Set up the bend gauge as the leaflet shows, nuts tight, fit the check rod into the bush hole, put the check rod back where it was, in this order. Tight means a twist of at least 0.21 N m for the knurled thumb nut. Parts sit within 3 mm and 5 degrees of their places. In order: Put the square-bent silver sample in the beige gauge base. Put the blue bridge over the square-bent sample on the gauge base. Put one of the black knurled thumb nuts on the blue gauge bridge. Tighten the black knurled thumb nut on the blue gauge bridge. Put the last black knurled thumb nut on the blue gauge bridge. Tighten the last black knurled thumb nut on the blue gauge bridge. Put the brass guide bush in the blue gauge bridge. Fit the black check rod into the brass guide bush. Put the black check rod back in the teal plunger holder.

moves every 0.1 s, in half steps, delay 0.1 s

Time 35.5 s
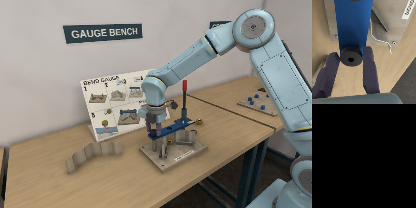C523 R499602403500600500586500448038e568509385

R498500513498426499500
R496500507498452499500
R498500504500478500500
hold
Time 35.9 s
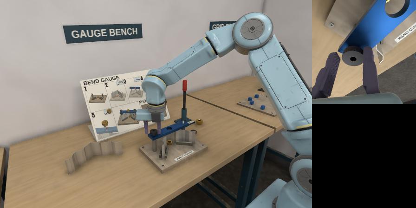C523 R498601405500600500600500493038e570511390

hold
R498500499500510500462
R497500496500526500500
R496500494500558500500
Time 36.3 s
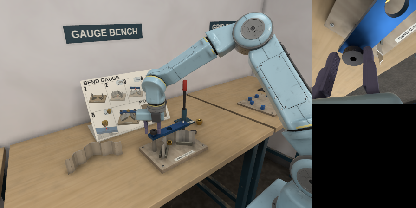C523 R498601405500600500599500489036e569511389

R495500488500588500500
R493500487502602501500
R490500488502604501500
R488500492500608500500
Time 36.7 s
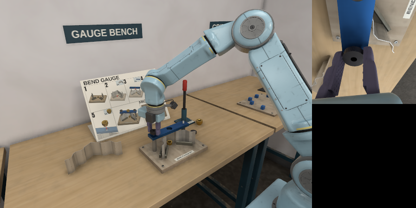C523 R498601403500600500573500431029e567510385

R486500493502610501500
R484500496502610501500
R483500498502612501500
R485500503502610501500
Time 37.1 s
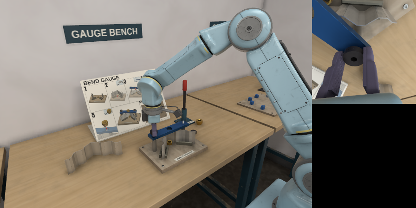C523 R495601402501600500499500400029e562509379

R484500505502612501500
R487500509502612501500
R487500512502610501500
R491500513502612501500
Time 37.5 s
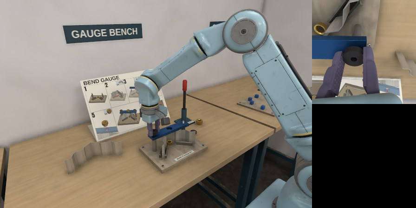C523 R492602403500600499425500433029e558509374

R495502515503610499500
R496502516501610498500
R500502518501612498500
R503502517501610498500
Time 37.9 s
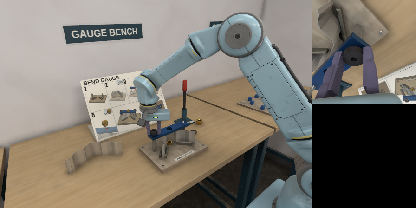C523 R491602405500600500401500511029e553510370

R506502514501608498500
R509502513501610498500e488502485
R512502513501612498500
R513502509501610498500
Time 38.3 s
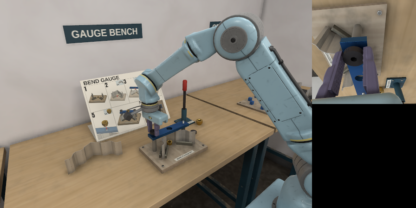C523 R492602408500600500440500580029e550510366

R515502505501612498500
R517502502498608499500
R516502499498610499500
R514502498499592497500
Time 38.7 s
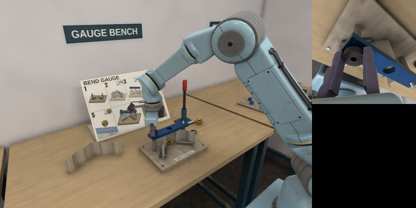C523 R495601409499600500529500596029e547511358

R511502496499568497500
R508502497500540500500
hold
R503502499
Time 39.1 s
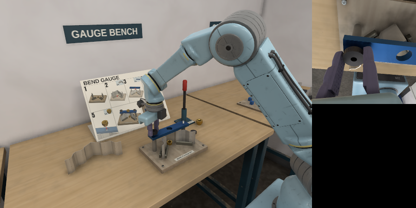C523 R496601409499600500559500581029e546511356

hold
R503502499498498499515
R503502499498498499509
hold
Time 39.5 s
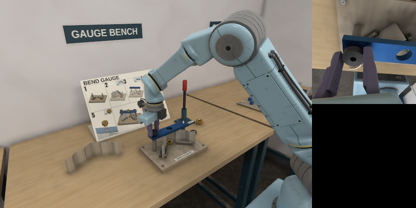C523 R497602409500600500559500581035e546511356

hold
R499500502500496500500
R496500504500462500500
R491500509500418500500
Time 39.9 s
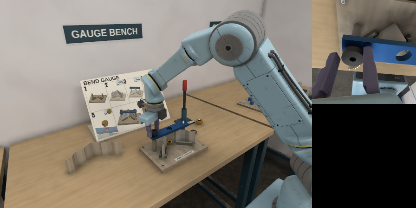C523 R496602409500600500549500587038e546511357

R487500509502394501500
R485500503502388501500
R483498498500390500500
R485498495498390499500
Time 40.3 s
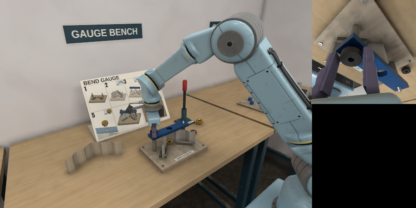C523 R494602410500600501480499598038e548511362

R487500491500388500500
R487500487500388500500
R489500486500390500500
R494500486500388500500
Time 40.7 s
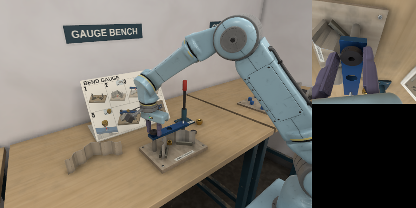C523 R491602408500600500413500549038e550511367

R499500484500390500500
R502500483500390500500
R504500484498388499500
R507500486498388499500
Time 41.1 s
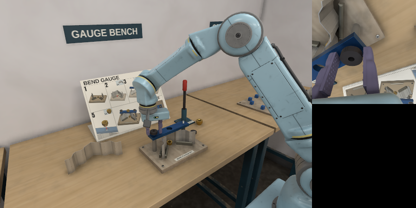C523 R491602404500600500409500458038e555510372

R511500488500390500500
R514500489500388500500e528494523
R515500492500388500500
R517500497500388500500
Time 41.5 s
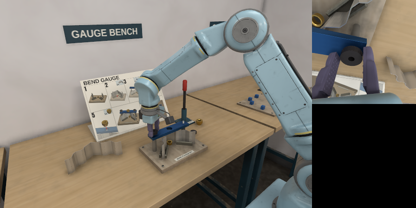C523 R493602401500600500461500408038e559509375

R517500497500390500500
R517500502500392500500
R514500507500394500500
R513500509500396500500
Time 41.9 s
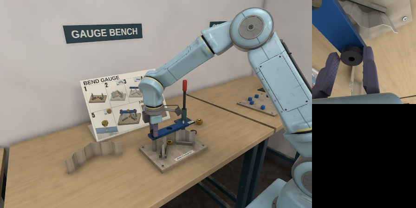C523 R496602402500600500541500409038e564509380

R512500511498394499500
R511500514498392499500
R503500515500404500500
R499500511500426500500
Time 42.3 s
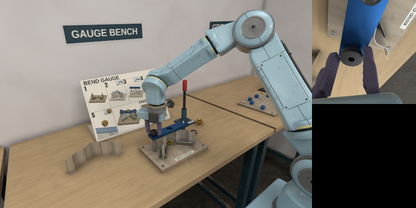C523 R499602404500600500594500466038e568510387

R496500507500452500500
R498500504500480500500
hold
hold
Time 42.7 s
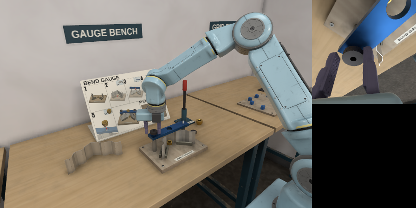C523 R498602405500600500600500494038e569511390

R498502499500510500462
R497500496500526500500
R497500492500558500500
R495500488500588500500
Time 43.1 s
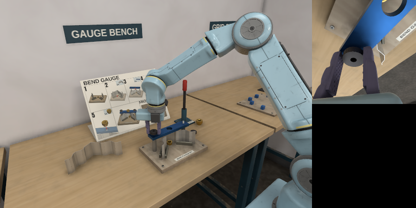C523 R498602405500600500598500480030e569511389

R493500487502600501500
R490500488502606501500
R488500489499608502500
R486500493501610503500
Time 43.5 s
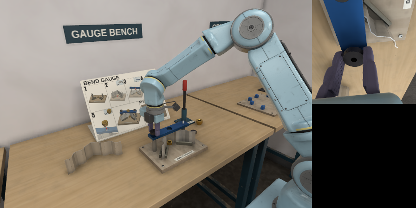C523 R497602403500600500558500418029e566509383

R484500496502612501500
R483500498502610501500
R483500503502612501500e480502483
R483500507502612501500
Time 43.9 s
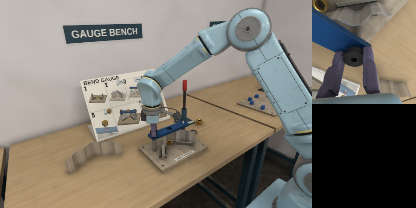C523 R494602402500600499478500402029e561509377

R486500511502610501500
R487500512502612501500
R490500515502610501500
R492500516503610499500
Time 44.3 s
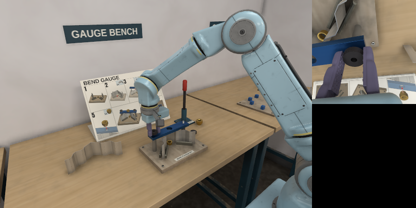C523 R492602403500600499413499450029e557509374

R495500518501610498500
R500500518501610498500
R504500518501612498500
R507500517501610498500
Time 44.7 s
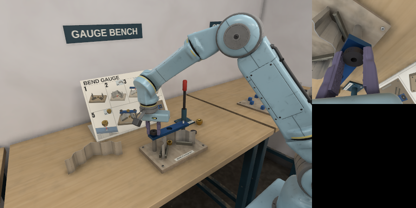C523 R491602406500600500408500540029e552510368

R511500514501610498500
R512500513501612498500
R515502510501612498500
R517502506501612498500
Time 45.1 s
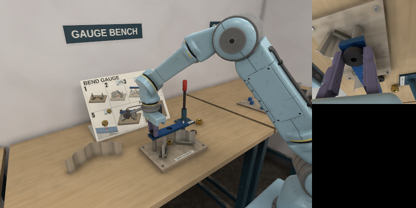C523 R493602408499600500458500591029e550511365

R518502505499612497500
R518502500499608497500
R514502498499592497500
R511502496499568497500
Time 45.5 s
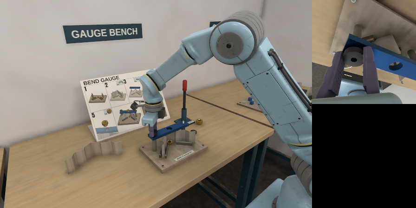C523 R495602409500600500536500593029e547511359

R508502497500540500500
R505502498500516500500
hold
hold
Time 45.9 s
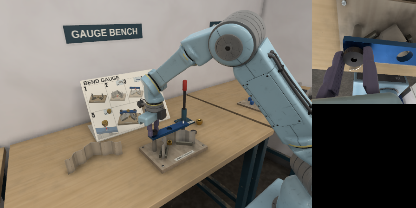C523 R496602409499600500559500581029e545511356

R503502499499498497515
R503502499499498497509
R503502499500500500500
R503502499500500500500
hold
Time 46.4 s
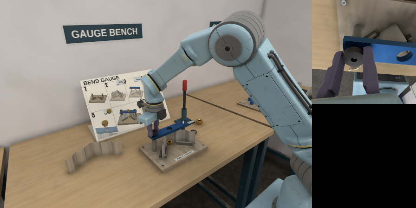C523 R496602409500600500559500581030e545511356

hold
R499500502500482500500
R494500508500440500500
R488498510500402500500
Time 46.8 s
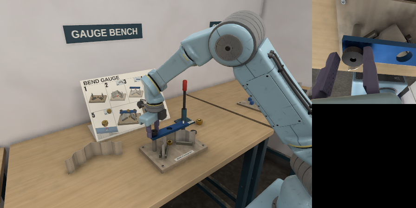C523 R497602409500600500555500584038e545511356

R486498506500388500500
R484498501499388502500
R484500496499388502500
R486500493500390500500
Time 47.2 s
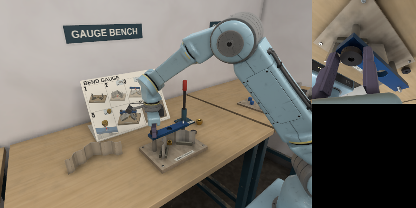C523 R493602410500600500479500598038e548511363

R486500488500388500500
R488500487500388500500
R491500487500388500500
R495500484500388500500
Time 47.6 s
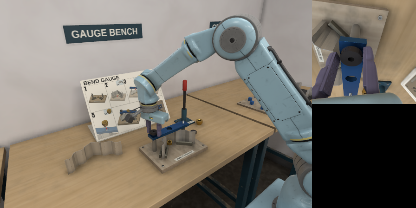C523 R491602408500600500413500550038e551511368

R499500484500390500500e521496524
R505500482500388500500
R506500483500388500500
R508500484500388500500
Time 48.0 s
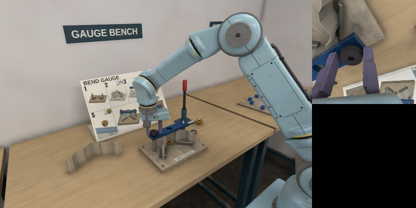C523 R490602404500600500405500469038e555510372

R513500488500390500500
R515500492500386500500
R516500495500388500500
R517500497500392500500
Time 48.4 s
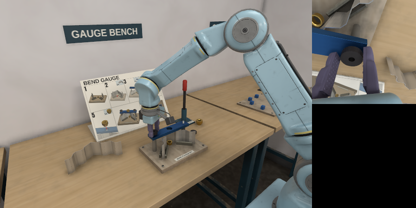C523 R493602401500600500462500408038e560509376

R518500500500392500500
R515500505500394500500
R513500509499394497500
R512500511501392498500
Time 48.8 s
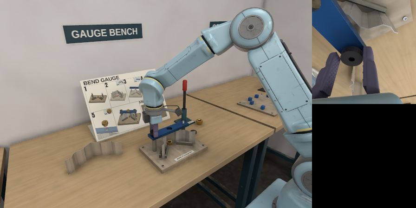C523 R496602402500600500541500409038e565509381

R510500512500392500500
R509500513498398499500
R502500514498416499500
R497500510500440500500
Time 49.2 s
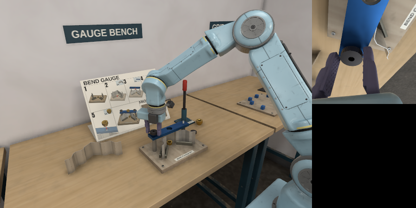C523 R499602404500600500594500466038e569510387

R498500504500466500500
hold
hold
hold
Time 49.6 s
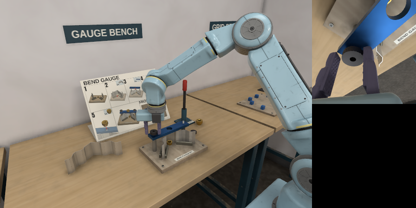C523 R499602405500600500600500494038e569511390

R498500499500510500462
R496500498500524500500
R496500494500558500500e494496490
R495500488500590500500
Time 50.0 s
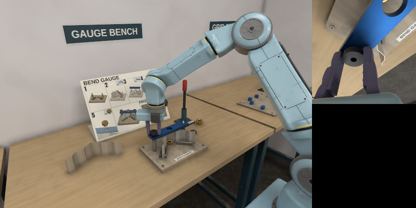C523 R498602405500600500598500481029e569511389

R493500487502604501500
R490500488502606501500
R487500491501608503500
R486500493501606503500
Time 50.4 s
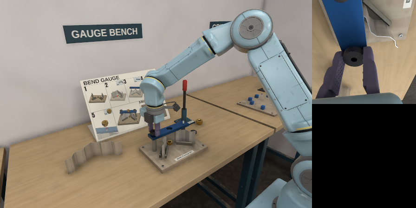C523 R497602403501600500556499417028e566510384

R484500496502608501500
R482500500502612501500
R483500503502612501500
R483500507502612501500
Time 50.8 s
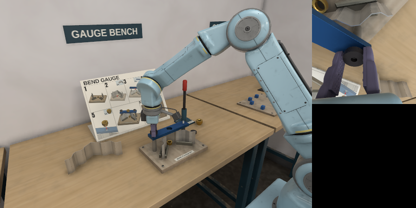C523 R494602402500600499478499402028e561509378

R486500511502612501500
R487500513502610501500
R490500515503612499500
R494500517503612499500
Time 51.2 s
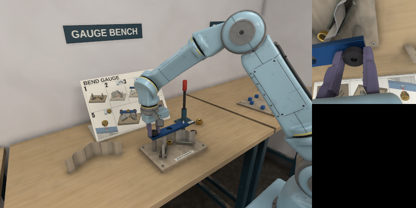C523 R492602403500600499413499451028e557509374

R495500518503612499500
R500500518503614499500
R504500518501614498500
R507502517500610500500
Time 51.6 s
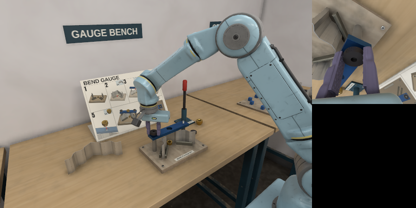C523 R491602407500600500410500543028e552510368

R511502514501612498500
R512502513501612498500
R513502509501606498500
R511502505500594500500
